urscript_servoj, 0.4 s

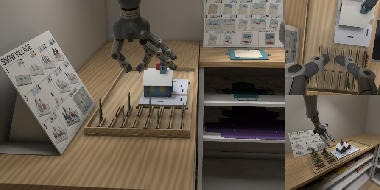R joints -54 59 -58 84 -126 -76 16, 654 119 167, -1 -30 -95, -100 -1 1, 12, tips 0 -19 176, 30 125 157, 0 16 178, -30 125 157. Torso joints 799. Base. Camera 524 1552 531, 7 -95 -31, -100 -7 -2
servoj([-0.9351, 1.0264, -1.0078, 1.4699, -2.1908, -1.3210, 0.2708])
rq_move(234)
set_thumb([0.000, -0.019, 0.176])
set_index([0.030, 0.125, 0.157])
set_middle([0.000, 0.016, 0.178])
set_ring([-0.030, 0.125, 0.157])
set_torso([0.799])
set_base([0.000, 0.000, 0.0000])

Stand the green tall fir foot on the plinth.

servoj([-0.9296, 1.1818, -0.9866, 1.3164, -2.1837, -1.3652, 0.4636])
set_thumb([0.000, -0.019, 0.175])
set_middle([0.000, 0.017, 0.178])
set_base([0.000, 0.000, 0.0002])
